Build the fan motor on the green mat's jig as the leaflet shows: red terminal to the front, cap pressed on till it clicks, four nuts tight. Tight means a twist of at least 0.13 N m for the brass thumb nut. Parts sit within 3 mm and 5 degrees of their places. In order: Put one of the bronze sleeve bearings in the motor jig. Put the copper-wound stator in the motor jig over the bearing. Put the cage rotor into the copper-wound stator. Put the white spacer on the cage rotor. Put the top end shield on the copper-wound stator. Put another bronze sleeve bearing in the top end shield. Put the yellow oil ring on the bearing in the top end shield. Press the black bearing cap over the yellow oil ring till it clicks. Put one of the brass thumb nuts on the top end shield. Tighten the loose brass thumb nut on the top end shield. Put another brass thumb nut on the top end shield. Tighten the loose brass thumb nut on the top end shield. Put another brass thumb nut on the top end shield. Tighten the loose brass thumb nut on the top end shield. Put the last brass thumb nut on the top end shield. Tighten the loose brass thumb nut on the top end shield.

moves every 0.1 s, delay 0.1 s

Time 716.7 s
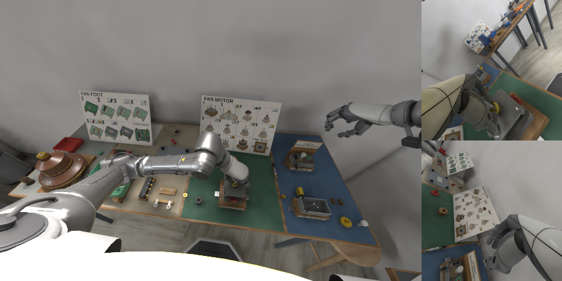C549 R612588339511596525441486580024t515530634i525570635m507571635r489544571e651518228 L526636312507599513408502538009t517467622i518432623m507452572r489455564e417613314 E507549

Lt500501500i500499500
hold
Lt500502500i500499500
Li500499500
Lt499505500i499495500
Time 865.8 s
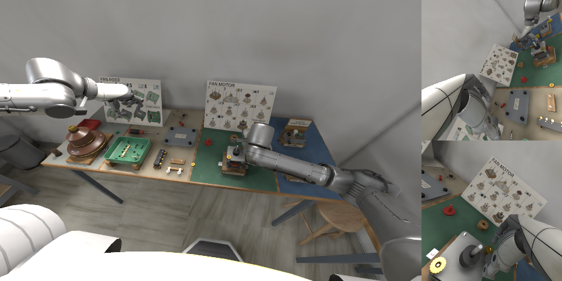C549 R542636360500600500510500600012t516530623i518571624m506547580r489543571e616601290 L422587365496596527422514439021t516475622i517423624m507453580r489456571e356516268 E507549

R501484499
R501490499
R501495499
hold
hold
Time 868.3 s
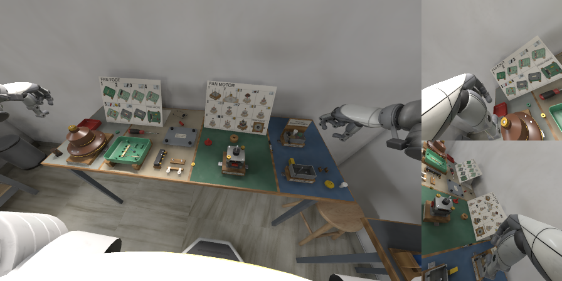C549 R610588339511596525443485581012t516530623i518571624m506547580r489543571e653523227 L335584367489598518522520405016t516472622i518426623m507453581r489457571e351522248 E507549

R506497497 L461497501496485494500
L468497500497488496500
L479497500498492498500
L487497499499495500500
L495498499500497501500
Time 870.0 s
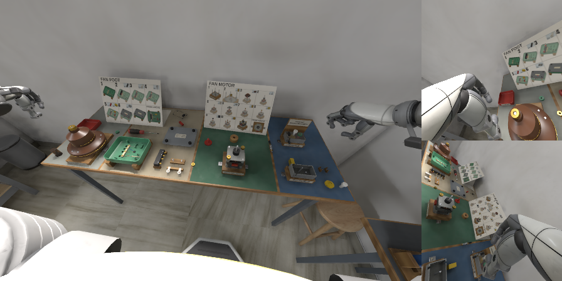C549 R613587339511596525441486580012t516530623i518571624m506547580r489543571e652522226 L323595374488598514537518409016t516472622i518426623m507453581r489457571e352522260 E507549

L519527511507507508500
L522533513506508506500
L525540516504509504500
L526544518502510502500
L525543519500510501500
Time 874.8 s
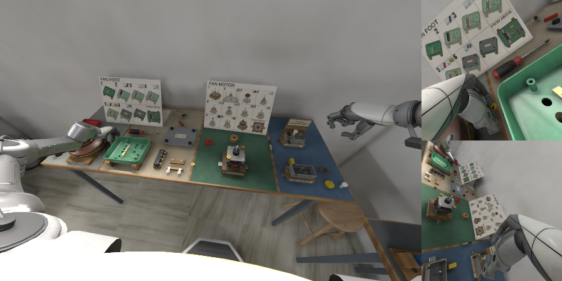C549 R613587338511596525441486580012t516530623i518571624m506547580r489543571e652521225 L353668396500600501495501400005t517464622i518432624m507453580r489457571e366574298 E507549

Lr500500497
Lm500500497r500500497
Lt500495499i501505498m500500497r500500497
Lt500495499m500500497r500500497
Lt500495499m500500497r500500497
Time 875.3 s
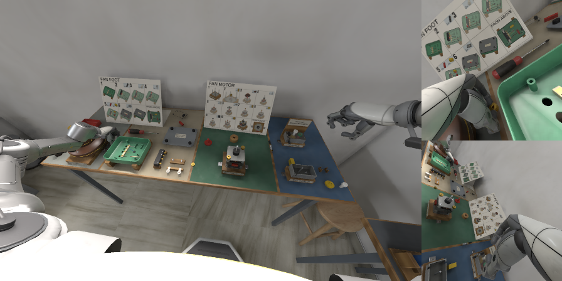C549 R613587338511596525441486580012t516530623i518571624m506547580r489543571e652521225 L353668396500600501495501400004t517463622i518433624m507453574r489457566e366574298 E507549

Lt500495498m500500497r500499497
L500493499
L500483499t500495498m500499498
L502470499t500496499m500499498r500499499
L505460498501501500500
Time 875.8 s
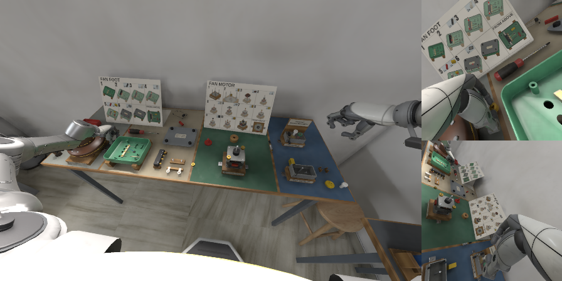C549 R613587338511596525441486580012t516530623i518571624m506547580r489543571e652521225 L353662396500600501495501400004t517463622i518433624m507452570r489455563e364568297 E507549

L513455496502503501500
L526456493503504502500
L539464491505504502500
L549476489506503503500
L555486488507504503500
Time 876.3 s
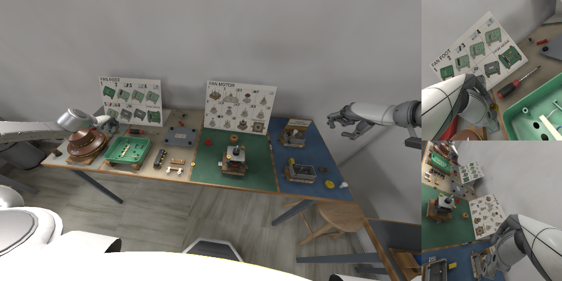C549 R613587338511596525441486580012t516530623i518571624m506547580r489543571e652522226 L368643393496599509489508401004t517463622i518433624m507452569r489455562e359546293 E507549

L556490488509504503500
L556493487510504503500
L556492486511504502500
L555493485510504502500
L555493486510504502500
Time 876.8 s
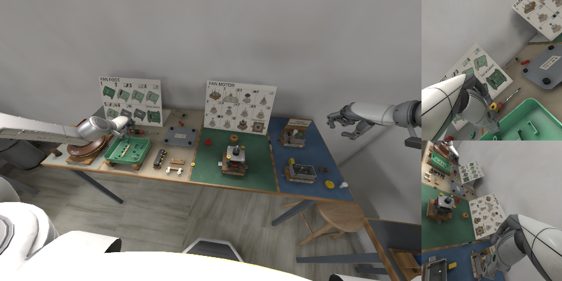C549 R612587338511596525441486580012t516530623i518571624m506547580r489543571e652521225 L396639387492596527482526405004t517463622i518433624m507452569r489455562e362536297 E507549

L555494487508504500500
L555493488505504498500
L555493489502504498500
L554493489500504498500
L554493489500505497500
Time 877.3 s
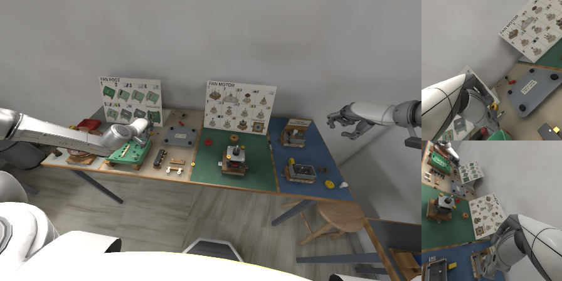C549 R613587338511596525441486580012t516530623i518571624m506547580r489543571e652521225 L425636382495593535476533409004t517463622i518433624m507452569r489455562e367539304 E507549

L554492489500505497500
L553492488500504497500
L554492488500504497500e521505525
L554493489500504497500e524504527
L554493489499504497500e526504527
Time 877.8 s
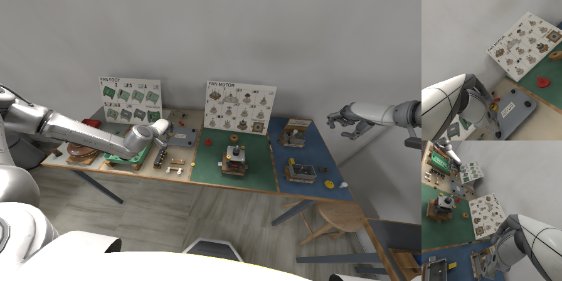C549 R613587338511596525441486580012t516530623i518571624m506547580r489543571e652522226 L453632376503594535471534411004t517463622i518433624m507452569r489455562e376542316 E507549

L554492489497504497500e530501527
L554491490494504498500e534494528
L553491490491504500500e539489528
L554491490489504501500e542487527
L554491490489504501500e545485525
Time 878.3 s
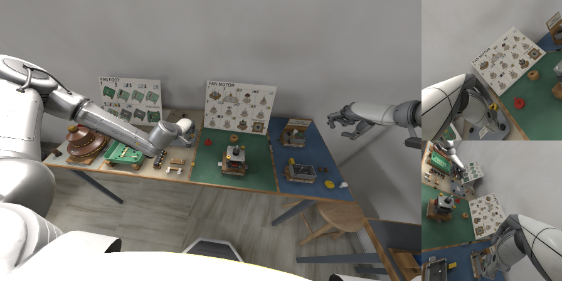C549 R612587338511596525441486580012t516530623i518571624m506547580r489543571e652521225 L482629371507597523465524409004t517463622i518433624m507452569r489455562e394539330 E507549

L554491491489504502500e549484523
L555491491490504503500t500496499e553482521
L555491490491504503500t500496499e557481518
L554494489493503503500t500496499e557485515
L552499490495503503500t500496498e556493512
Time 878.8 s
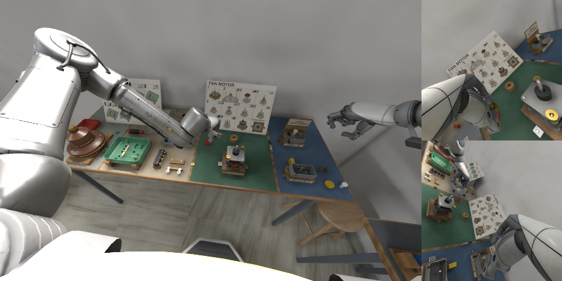C549 R612587338511596525441486580012t516530623i518571624m506547580r489543571e651521225 L510625365503600505458506409004t517463622i518433623m507452569r489455562e421530340 E507549

L543510491496503502500t500495498e547505509
L526520494498503501500t500495499e531516506
L511522496t500496499e516521504
L502517498500501499500t500496499e505517503
L499510499500501499500t500496498
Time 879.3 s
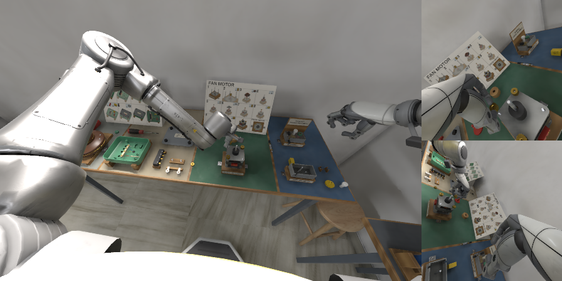C549 R612587338511596525441486580012t516530623i518571624m506547580r489543571e651521225 L523634362500600501455501411004t517463622i518433623m507452569r489455562e436536343 E507549

Lt500496499
Lt500496499
Lt499496499
Lt500495499
Lt500495498
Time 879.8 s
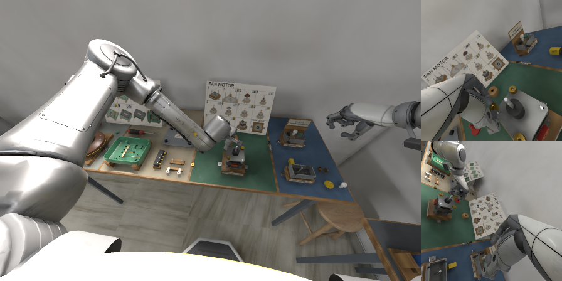C549 R612588338511596525441486580012t516530623i518571624m506547580r489543571e651522225 L523636363501600501454501411004t517463622i518433623m507452569r489455562e435538343 E507549

Lt500495498
L497500499t499495498
Lt499496499
Lt499496499
Lt499496499
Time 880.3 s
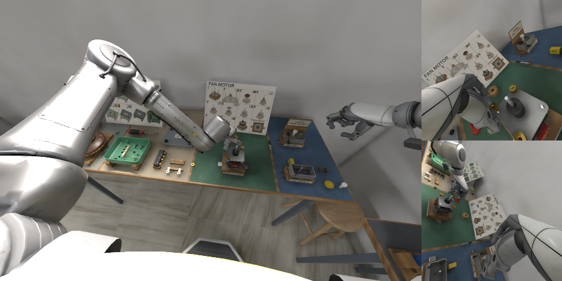C549 R612588338511596525441486580012t516530623i518571624m506547580r489543571e651522225 L523636362501600501454501411004t517463622i518433623m507452569r489455562e435538343 E507549

Lt499496499
Lt499496499
Lt499495499
Lt499495498
Lt499495498
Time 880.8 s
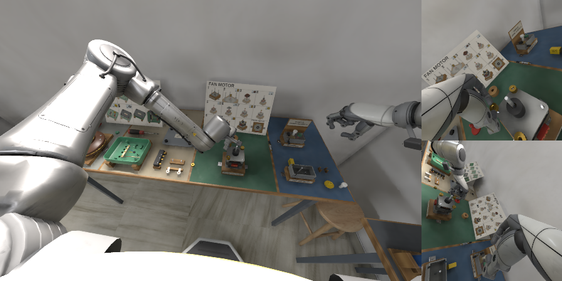C549 R612588338511596525441486580012t516530623i518571624m506547580r489543571e651522225 L523636362501600501454501411004t517463623i518433623m507452569r489455562e435538343 E507549

Lt499495498
Lt499496499
Lt499496499
L498499500t499496499
L498501500t499496499
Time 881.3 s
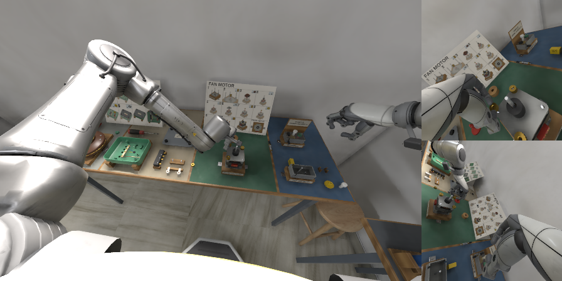C549 R612588338511596525441486580012t516530623i518571624m506547580r489543571e651522225 L523636363501600501454501411004t517463622i518433623m507452569r489455562e435538343 E507549

L497503500500499500500t499496499
Lt499495498
L498501499t499495498
L499502499t499495498
L499503499t499496499
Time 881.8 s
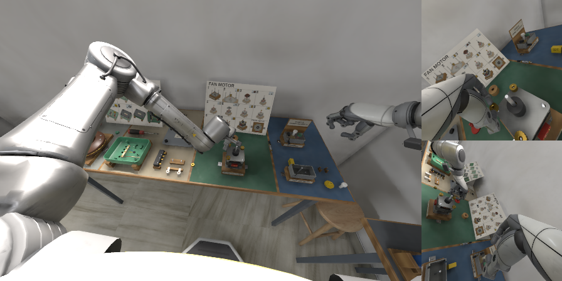C549 R612588338511596525441486580012t516530623i518571624m506547580r489543571e651522225 L522637363501600501455501411004t517463622i518433623m507452569r489455562e435539343 E507549

L499503499501502500500t499496499
L499502499501506500500t499496499
L499501499500511500500t499496499
L499501500500515500500t499496499
L498500500500518500500t499495498
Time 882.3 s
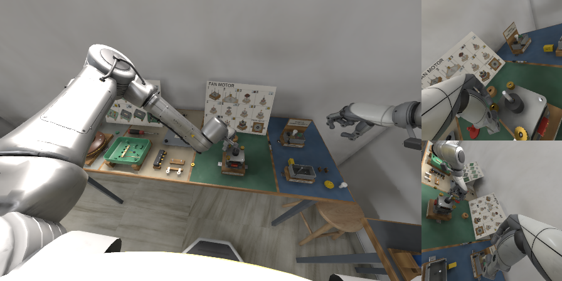C549 R612588338511596525441486580012t516530623i518571624m506547580r489543571e651522225 L523639363500600502443502418004t517463623i518434623m507452569r489455562e433540343 E507549

L499499500500519499500t499495498e493494499
L499499500499519499500t499495498
L499499499500518500500t499496499
L499499499500511500500t499496499
L499499499t499496499
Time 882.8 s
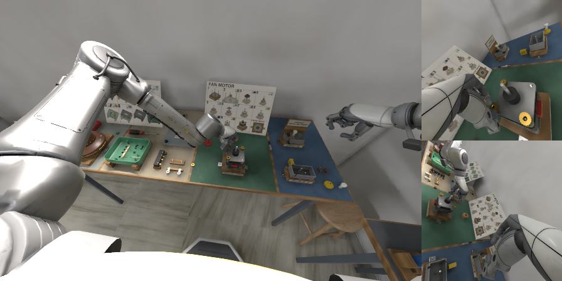C549 R612589338511596525441486580012t516530623i518571624m506547580r489543571e652522225 L523640363501600502421501439004t517463622i518433623m507452569r489455562e430538342 E507549

Lt499496499
Lt499496499
Lt499496499
Lt499496499
Lt499496498
Lt499496498
Lt499496499
L500499498t499496499
Lt499496499
Lt499496499
Lt499496499
Lt499496499
Lt499497499i500503499
Lt500499500i500501500
Lt500501500i500499500
hold
L499500499t500501500i500499500
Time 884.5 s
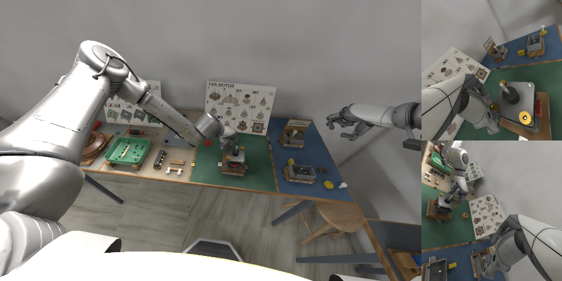C549 R612588338511596525441486580012t516530623i518571624m506547580r489543571e652522225 L523640363501600501421501439006t517465623i518432624m507452569r489455562e430538342 E507549

Lt500501500i500499500
Lt500502500i500498500
hold
Lt500502500m500501503r500501502
Li500501500m500501506r500501505
Lm500501507r500501506
Lm500500506r500501506
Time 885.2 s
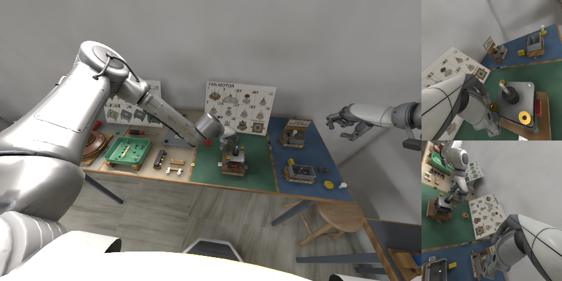C549 R612588338511596525441486580012t516530623i518571624m506547580r489543571e652522225 L523640363501600501421501439009t517467623i518430624m507453574r489456566e430538342 E507549

Lm500500504
Lr500500502
Lm500500502r500500501
L498499501
L496499504499500501500
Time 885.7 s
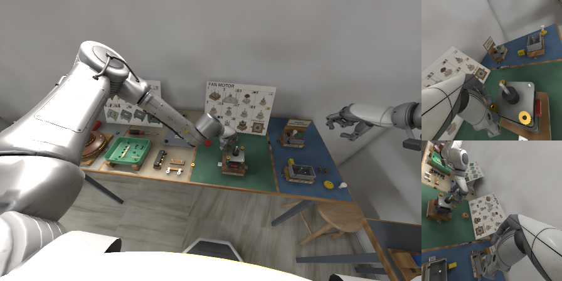C549 R612588338511596525441486580012t516530623i518571624m506547580r489543571e652522225 L523640363501600501421501439009t517467623i518431624m507454580r489457571e430538342 E507549

L493499504
L489499500
L492499491
L504499480
L516499481
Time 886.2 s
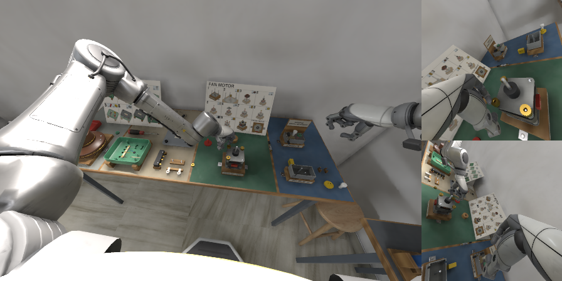C549 R612588338511596525441486580012t516530623i518571624m506547580r489543571e652522225 L521640362500600501421501438012t517467623i517425625m507453580r489457571e428538342 E507549

L525500493
L517499511i501507498
L498499523i500502499e506494500
L481499520i500500499e491495499
L470499511t501495499i500499500
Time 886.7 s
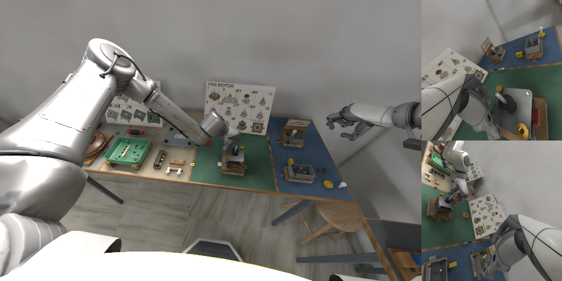C549 R612588339511596526441485580012t516530623i518571624m506547580r489543571e651522227 L524640366499600501421500439014t516473624i518431623m507453580r489457571e432537344 E507549

L480500489t501493498
L499501476500501500500t500498499
L517498478t500501500
L526498491t500501500i501505499
L518499510i501507498
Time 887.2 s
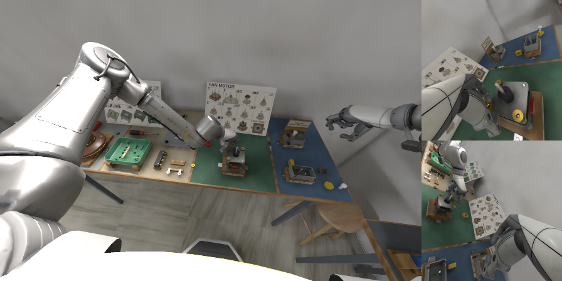C549 R612589338511596525441486580012t516530623i518571624m506547580r489543571e652522225 L526641360500600500421500439010t517468622i518429624m507453580r489457571e433539343 E507549

L498499524
L480499520i499500500
L469500512i500499500e479498497
L480502489t501493499
L500499476t500498500
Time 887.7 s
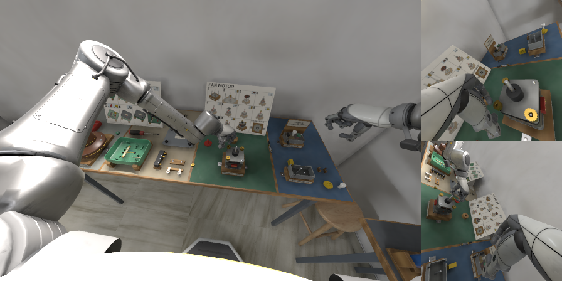C549 R612589338511596525441486580012t516530623i518571624m506547580r489543571e652522225 L520641364500600500421500439010t517468622i518430623m507453580r489457571e428538342 E507549

L518497478
L527498491t500501500i501505499
L517499510i501507498
L498499524i500502500
L480500521
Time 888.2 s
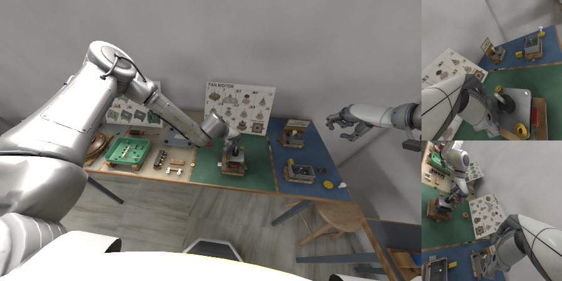C549 R612589338511596526441485580012t516530623i518571624m506547580r489543571e651522226 L527640362500600499420499440012t516471622i518431623m507453580r489457571e434538344 E507549

L469500512i500499500e478498497
L479501491t501493499e484499497
L499500476t500498500
L517497478
L527497491i501504499
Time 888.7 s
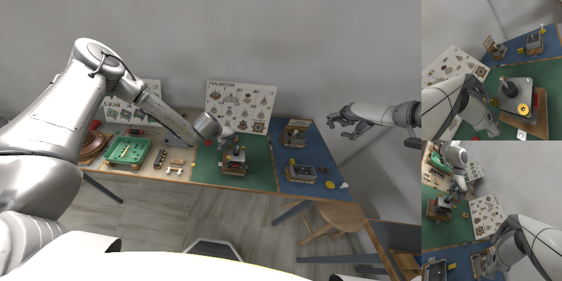C549 R612587338511596525441486580012t516530623i518571624m506547580r489543571e652521224 L523639359500600500421500439012t517467622i517425625m507453580r489457571e431537341 E507549

L518499510i501507498
L498499524i500502500
L480500520
L468500512e477498497
L479502491t501494499e484500498
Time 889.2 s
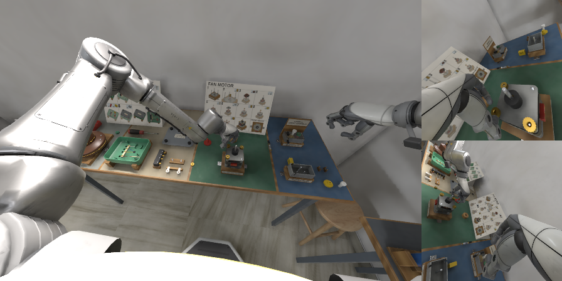C549 R612588339511596525441486580012t516530623i518571624m506547580r489543571e651522226 L521639366500600500421500439011t516469622i518431624m507453580r489457571e429537343 E507549

L500500476
L518498478t500499500
L527498491t500501500
L517498510t500501500i501507498
L498499523i500501499
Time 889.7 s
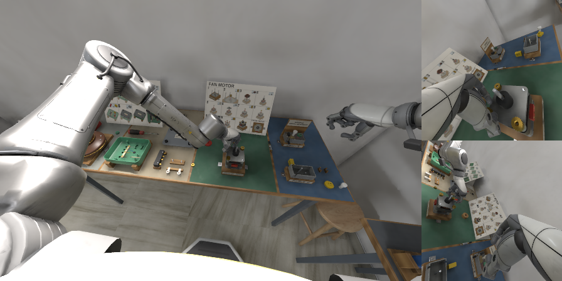C549 R612588338511596526441485580012t516530623i518571624m506547580r489543571e651522226 L527640362499600500420500439010t517468622i518431624m507453580r489457571e434538343 E507549

L480500520
L469500512t501496500
L480501490t501493499e484500498
L500500476t500498500i500500501e500502500
L517498478e517503502
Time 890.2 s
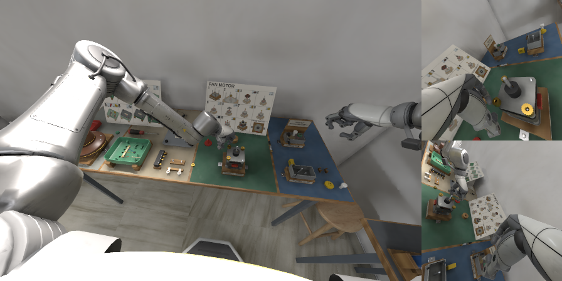C549 R612589338511596525441486580012t516530623i518571624m506547580r489543571e652522225 L521640362500600501421500439011t517467622i517427624m507453580r489457571e429538341 E507549

L526499491t500501500e526502503
L517498510i501507498e521498503
L498499524i500502499
L480500520
L468500512
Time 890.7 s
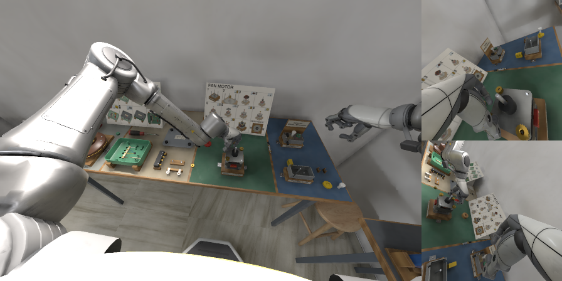C549 R612590339511596526441485580012t516530623i518571624m506547580r489543571e651523227 L524641366499600500421500439015t516473623i518431624m507453580r489457571e432539344 E507549

L480501490t501493499
L500500476t500498500
L518498478
L526499491e528501503
L518499510i501507498e522497502
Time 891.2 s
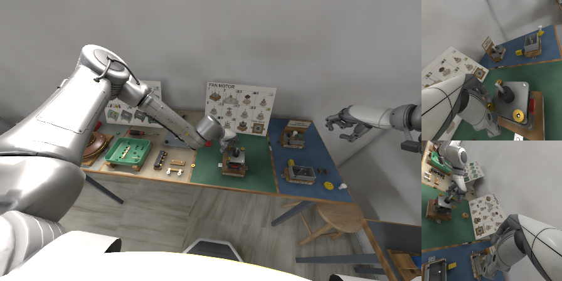C549 R612589338511596525441486580012t516530623i518571624m506547580r489543571e652522225 L526641360500600500421500439010t517467622i518430624m507453580r489457571e432539343 E507549

L498498523i500501500e506496500
L485498524e493495499
L483499523e492497499
Lt502492498
Lt500497499
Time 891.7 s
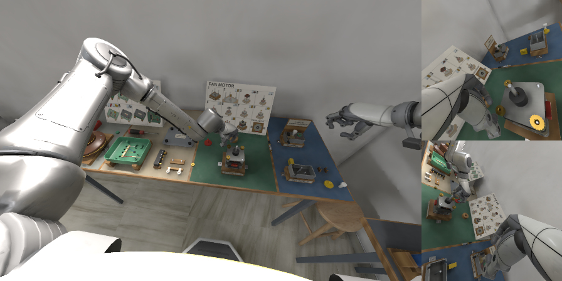C549 R612588338511596525441486580012t516530623i518571624m506547580r489543571e652522225 L524640368500600500420500439009t517468622i518431624m507453580r489457571e433537342 E507549

Lt500499500
Lt500501500
hold
L498499498t500501500
hold
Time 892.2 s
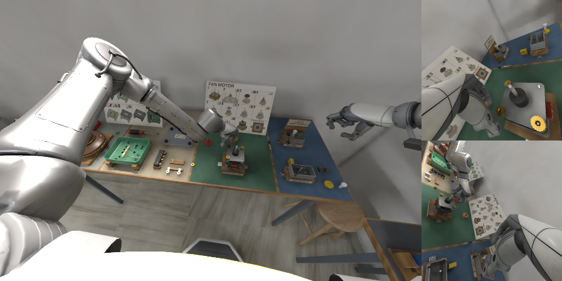C549 R612588338511596525441486580012t516530623i518571624m506547580r489543571e652522225 L524639368500600500420500440009t517468622i518431624m507453580r489457571e432537343 E507549

hold
hold
hold
L489499491
L483500484
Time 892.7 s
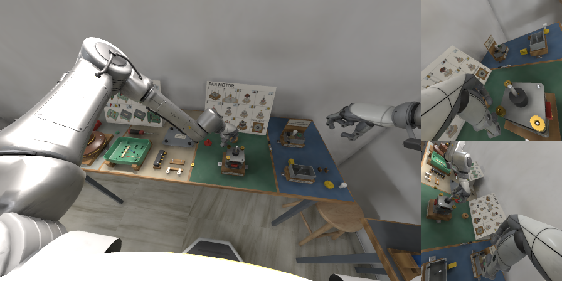C549 R612588338511596525441486580012t516530623i518571624m506547580r489543571e651522225 L523639366500600500420500440010t517468622i518431624m507453580r489457571e431537342 E507549

L493500477
L510499476
L521500486
L520500503i501508497
L504499518i500503499
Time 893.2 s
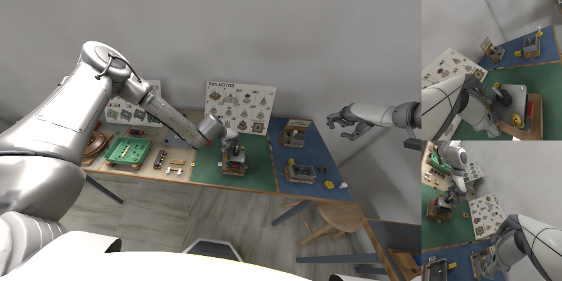C549 R612588338511596525441485580012t516530623i518571624m506547580r489543571e651522225 L527639360500600500420500439010t517468622i518431624m507453580r489457571e433538343 E507549

L486499522i500501500e494494499
L474499515i500499500
L477500498t501495499
L494500481
L512499475t500499500
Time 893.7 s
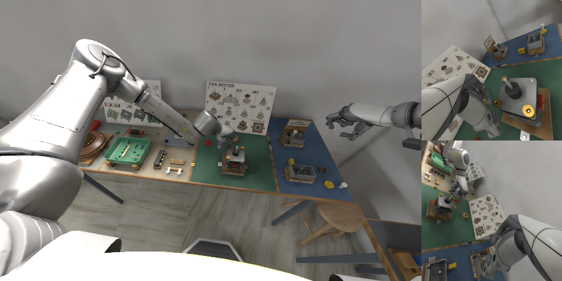C549 R612588338511596525441486580012t516530623i518571624m506547580r489543571e652522225 L521639362500600500421500439011t517468622i518429624m507453580r489457571e428538341 E507549

L522499485i500502500
L520500501i501507499
L504498518
L486499523i500501500
L474499515e484496498
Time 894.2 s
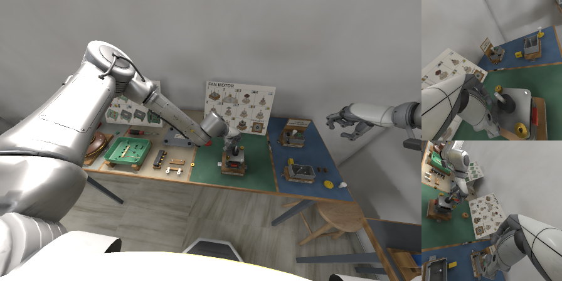C549 R612588338511596526441485580012t516530623i518571624m506547580r489543571e651522226 L525639365499600500420500439014t516472623i518431624m507453580r489457571e431538344 E507549

L477500498
L494501481
L512500475
L522499485
L520499501i501507498
